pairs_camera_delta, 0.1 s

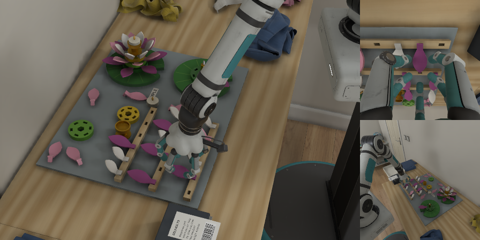R -6 114 1544, -20 65 74, -93 10 -35, 54, tips 0 -43 146, 40 -13 147, 16 21 147, -22 30 147, -25 -8 147. Base. Camera 1246, 3 -71 -71

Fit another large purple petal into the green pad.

position x=-1 y=+4 z=+4 rotation rx=+0.2 ry=-0.7 rz=+0.7 grip=+1 thumb thumb_x=+0 thumb_y=+0 thumb_z=+0 index index_x=+0 index_y=+0 index_z=+0 middle middle_x=+0 middle_y=+0 middle_z=-1 ring ring_x=+0 ring_y=+0 ring_z=+0 little little_x=+0 little_y=+0 little_z=+0
